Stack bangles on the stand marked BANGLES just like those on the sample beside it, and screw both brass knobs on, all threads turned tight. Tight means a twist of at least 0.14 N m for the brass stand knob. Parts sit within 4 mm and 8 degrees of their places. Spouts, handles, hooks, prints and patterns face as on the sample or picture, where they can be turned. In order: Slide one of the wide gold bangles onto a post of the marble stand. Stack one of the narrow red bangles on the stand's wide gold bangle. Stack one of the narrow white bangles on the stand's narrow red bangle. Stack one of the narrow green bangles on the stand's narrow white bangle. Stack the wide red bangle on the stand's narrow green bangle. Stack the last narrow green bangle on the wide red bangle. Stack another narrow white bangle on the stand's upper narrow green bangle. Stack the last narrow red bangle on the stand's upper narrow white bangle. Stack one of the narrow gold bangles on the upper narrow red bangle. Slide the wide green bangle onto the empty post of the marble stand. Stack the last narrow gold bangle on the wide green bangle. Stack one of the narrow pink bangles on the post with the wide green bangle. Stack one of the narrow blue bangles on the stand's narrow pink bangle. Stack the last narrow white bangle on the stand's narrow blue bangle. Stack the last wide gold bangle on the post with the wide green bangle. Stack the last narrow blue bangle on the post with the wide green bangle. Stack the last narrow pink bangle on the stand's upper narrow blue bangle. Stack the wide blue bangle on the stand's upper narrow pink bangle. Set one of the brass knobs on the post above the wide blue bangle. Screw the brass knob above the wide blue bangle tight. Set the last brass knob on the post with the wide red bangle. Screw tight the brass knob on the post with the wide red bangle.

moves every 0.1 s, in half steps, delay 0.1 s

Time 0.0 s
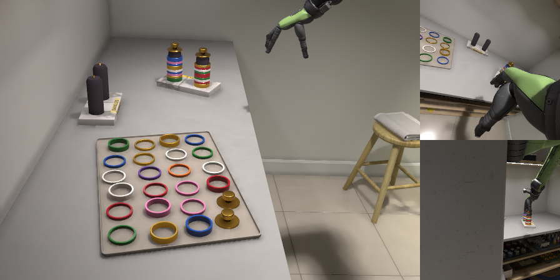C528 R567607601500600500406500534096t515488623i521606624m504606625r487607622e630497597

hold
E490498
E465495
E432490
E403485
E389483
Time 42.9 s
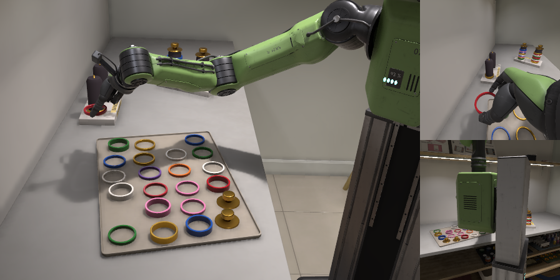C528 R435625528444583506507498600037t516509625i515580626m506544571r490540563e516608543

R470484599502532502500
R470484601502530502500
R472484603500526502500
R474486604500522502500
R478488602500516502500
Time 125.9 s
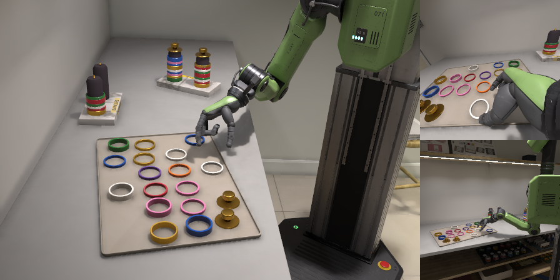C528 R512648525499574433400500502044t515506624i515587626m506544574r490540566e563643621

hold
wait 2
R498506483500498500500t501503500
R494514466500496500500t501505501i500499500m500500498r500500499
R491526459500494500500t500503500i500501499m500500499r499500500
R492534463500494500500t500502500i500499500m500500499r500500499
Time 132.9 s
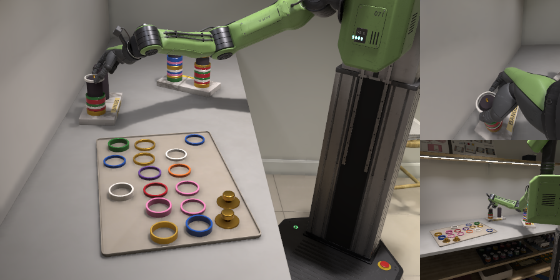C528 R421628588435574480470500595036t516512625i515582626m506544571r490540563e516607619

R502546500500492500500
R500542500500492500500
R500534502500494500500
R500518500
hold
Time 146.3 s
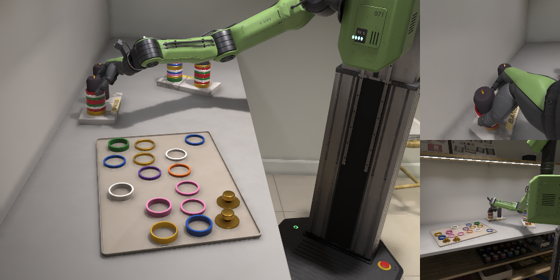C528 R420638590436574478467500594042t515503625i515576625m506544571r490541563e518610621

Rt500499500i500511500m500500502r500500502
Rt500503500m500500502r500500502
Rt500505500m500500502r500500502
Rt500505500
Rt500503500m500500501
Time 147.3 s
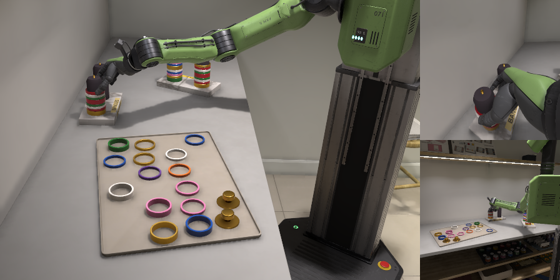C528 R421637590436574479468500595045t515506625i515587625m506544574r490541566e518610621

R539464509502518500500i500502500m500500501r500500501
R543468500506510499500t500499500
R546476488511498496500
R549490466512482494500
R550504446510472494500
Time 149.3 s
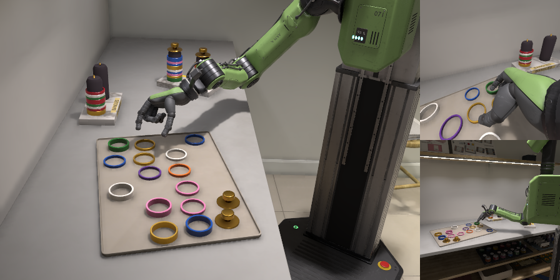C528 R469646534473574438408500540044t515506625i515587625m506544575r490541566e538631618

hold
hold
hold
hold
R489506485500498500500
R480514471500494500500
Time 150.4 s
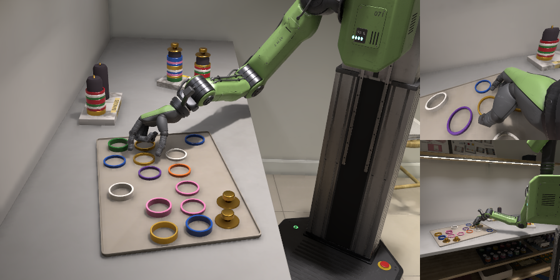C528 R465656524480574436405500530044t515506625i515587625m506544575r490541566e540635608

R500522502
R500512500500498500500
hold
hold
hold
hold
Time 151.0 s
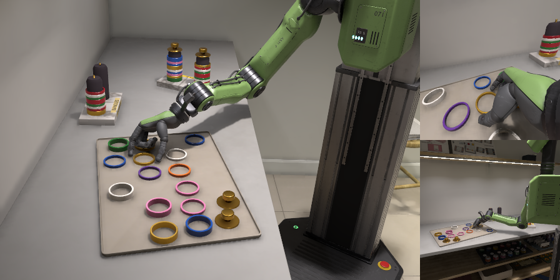C528 R465660525481574435404500529044t515506625i515587625m506544575r490541566e542636608

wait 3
Rt500504500i500495500
hold
Rt500504500i500495500
Rt500503500i500495500
Rt500503500i500495500
Rt500499500i500499500
Rt500502500i501498500m500500498r500500498
Rm500500497
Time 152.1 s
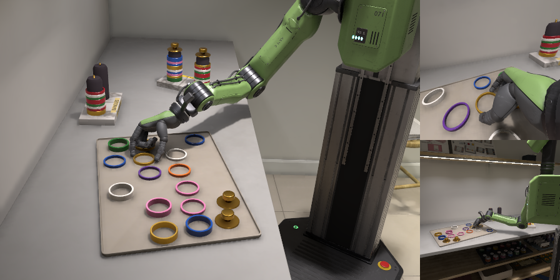C528 R465660525481574435404500529037t515510625i515581625m506544575r490541566e542636609

Ri500498500r500500497
Rt500503500m500500498
hold
Ri500497500
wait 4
R498480500500502500500
R497460503500506500500
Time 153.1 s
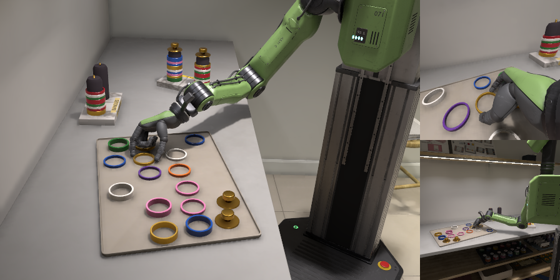C528 R465660525481574435404500529037t515510625i515580626m506544571r490541563e542636609

R485442521498516500500
R472434541498524500500
R460436556500530500500
R452442567502534499500
R448446572504536499500
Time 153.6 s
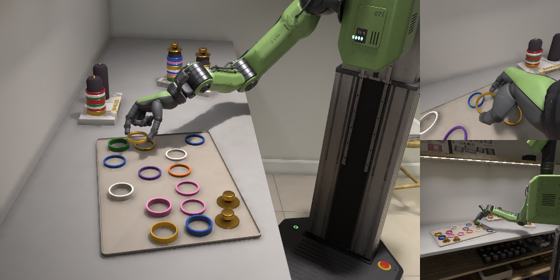C528 R459645533470573439411501545037t515510625i515580626m506544571r490541563e534630612

R450448574504536501500
R452450575502538500500
R451452577502538500500
R451450577501536502500
R453452579501536502500
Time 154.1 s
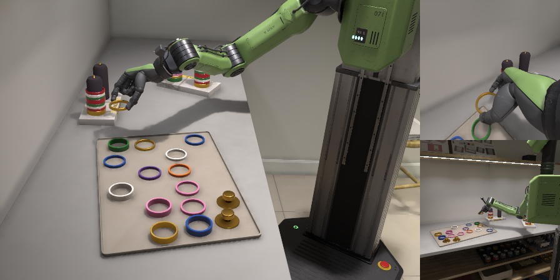C528 R444631553451575455431499573037t515510625i515580626m506544571r490541563e524619616

R452454581501536502500
R452458583501536502500
R450468583500534502500
R451480577498532500500
R461492561498524500500
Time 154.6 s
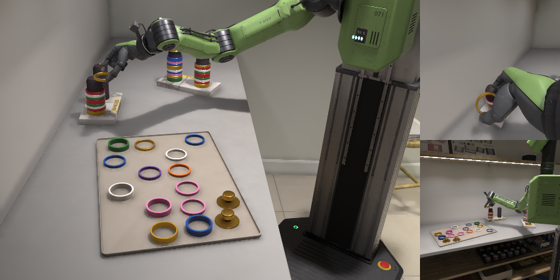C528 R430620576438574474460498591037t515510625i515580626m506544571r490541563e517609618

R474502541498516500500
R489502522498508500500
R499500506
hold
R502500500500500500500
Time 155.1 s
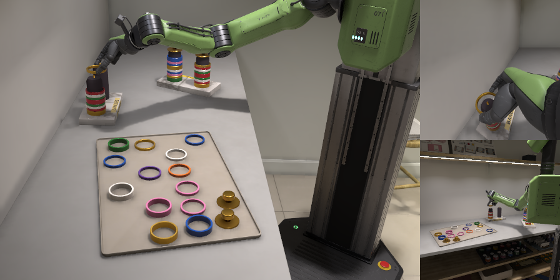C528 R424619586435574481472500596037t515510625i515580626m506544571r490541563e515605618

R500500500
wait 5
R502500499
hold
hold
hold
R489508510
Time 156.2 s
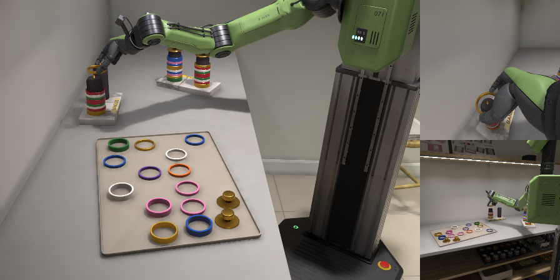C528 R424619586435574481472500596037t515510625i515580626m506544571r490541563e515605618

R482518516
R484524515
R492528508
R498528501500498502500
R502526500
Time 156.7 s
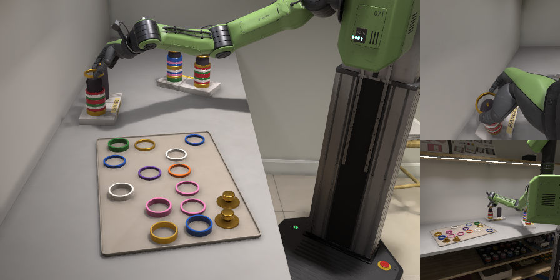C528 R421625588435574481472500596037t515510625i515580626m506544571r490541563e515606618

R502526500500496500500
R500530500500496500500
R498534500500494500500
R500536500500494500500
R502522500
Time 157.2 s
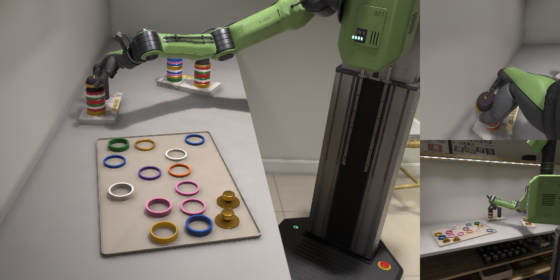C528 R421633588436574479469500595037t515510625i515580626m506544571r490541563e517609620

hold
hold
Rt501502500i500498500
Rt500501500i500499500
R500500500t500499500i500501500
Rt500498500i500502500
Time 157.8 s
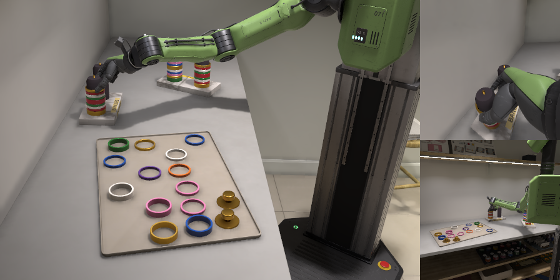C528 R421636589436574478467500595037t516510625i515581626m506544571r490541563e518609620

Rt500496500i500504500
Rt500495500i500506500
Rt500498500i500505500m500500502r500500502
Rt500499500
Rm500500502r500500502
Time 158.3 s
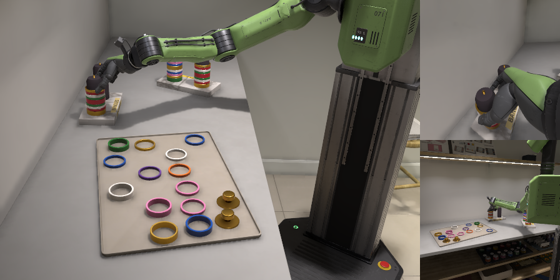C528 R421636589436574478467500595045t515506625i515587626m506544572r490540564e518609620

Rm500500502
Rr500500501
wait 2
R512490503500506500500t500502500i501498500
R523478505500512500500m500500498r500500499
R533468510500516500500i500499500m500500499r500499500
R541466508500518498500t499500500i500501500m500500501
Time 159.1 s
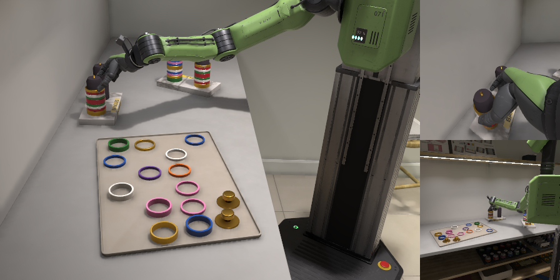C528 R423634589435574481471500596044t515506625i516586626m506544574r490541566e518609621

R551474493505508497500m500500501r500500501
R557490474507494496500i500501500
R554512453505480495500
R546526435501470494500
R535532428501464496500
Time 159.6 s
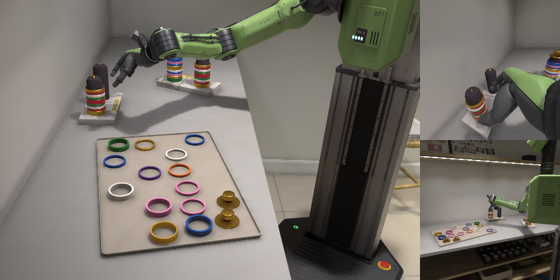C528 R437630585437576484472497596044t515507625i515587626m506544574r490540566e520610624

R529532429499462498500
R526530432496464499500
R524530434496464501500
R524530432496464501500
R526532434496466501500
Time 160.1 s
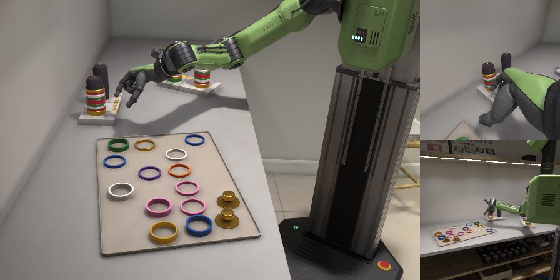C528 R445638565447576463441499581044t515507625i515587626m506544574r490540566e525618623

R525534438493466503500
R523534446495468503500
R517530463498476501500
R509526478500484502500
hold
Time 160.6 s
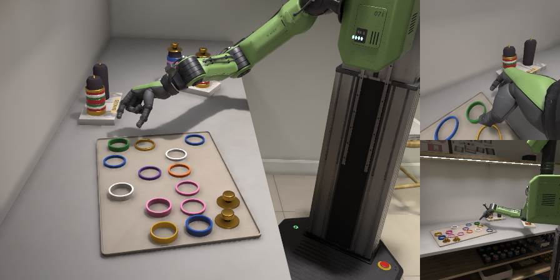C528 R452646550459574446421500561044t515507625i515587626m506544574r490540566e531624622

R500504498500498500500
hold
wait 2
R490504489500498500500
R480510479500494500500
R474516471500492500500
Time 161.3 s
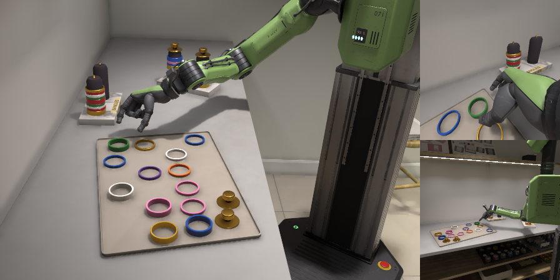C528 R451649548461574445418500557044t515507625i515587626m506544574r490540566e532625621

R472520471500492500500
R479524477500492500500
R487528487500492500500
R493526494500494500500
R498522500500496500500
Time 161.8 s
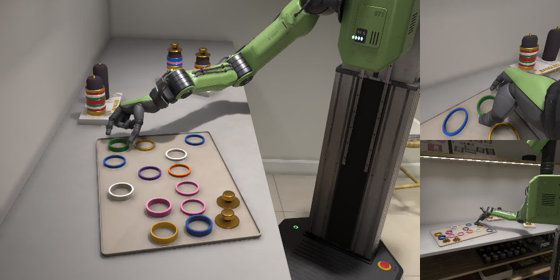C528 R445655541466574442414500551044t515507625i515587626m506544574r490540566e532628613

R500518502
R500518502500498500500
hold
hold
hold
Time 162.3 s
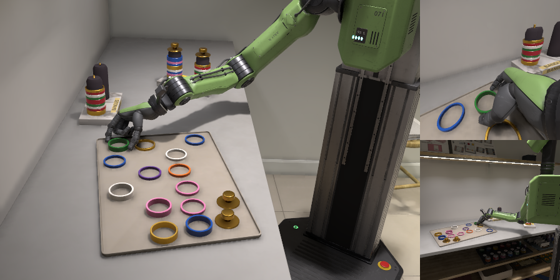C528 R445660541467574441413500548044t515507625i515587626m506544574r490540566e533629612

Rt500503500i499496500
hold
Rt500503500i500496500
Rt500503500i500496500
Rt500503500i500495500
Rt500503500
Rt500501500i500498500
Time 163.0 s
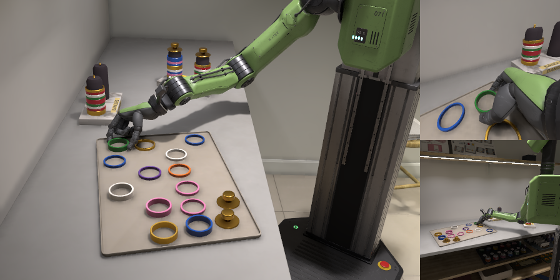C528 R445660541467574441413500549037t515510625i515581626m506544574r490540566e533629613

Rt501503500i501496500m500500498r500500497
Rt501504500m500500497
Rt500504500m500500497r500500497
Ri500496499m500500497r500500497
Rt500505499m500500497r500501498
Rr500501498
hold
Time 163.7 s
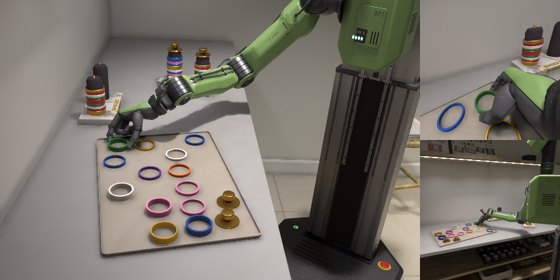C528 R445660541467574441413500549037t515510625i515580625m506544569r490541562e533629613

hold
hold
R502480499500502500500
R501458502500508500500
R496438518498518500500
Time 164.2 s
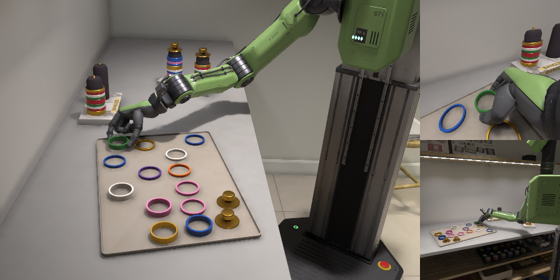C528 R445657541467574442413500550036t515511624i515581625m506544569r490541561e533628613

R489426537499528498500
R484424552500534498500
R481428563502536499500
R480432569504536501500
R482432570501536502500
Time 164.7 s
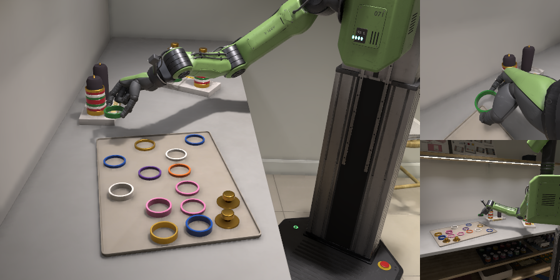C528 R441638555452574454431501572036t515511624i515581625m506544569r490541561e526621616

R481436572501538502500
R481442574501538502500
R479450573501536502500
R478456577501536502500
R475462580500538502500
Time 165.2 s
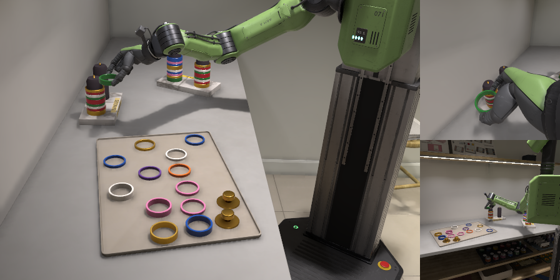C528 R435622575438574474460499592036t515511624i515581625m506544569r490541561e519611620

R473472582500538502500
R469484587500536500500
R468496591500536498500
R468504591500534498500
R469510587498530500500
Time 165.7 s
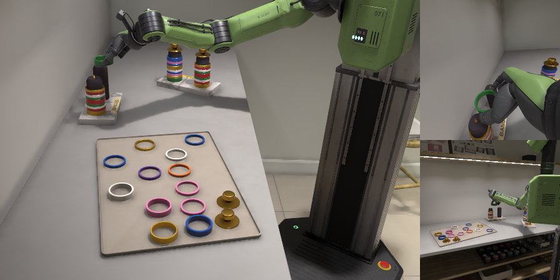C528 R426617599432574497494499600036t515511624i515581625m506544569r490541561e515603621

R478510569498524500500
R487508546498514500500
R495504523500506500500
hold
hold
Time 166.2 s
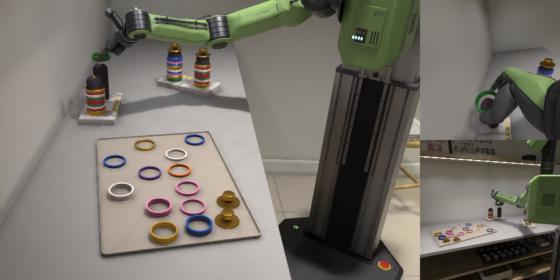C528 R421620613433574506510500600036t515511624i515581625m506544569r490541561e513599622

R502500499500500500500
hold
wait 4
R493506511
R487514522500502500500t499504500i501495500
R488520518
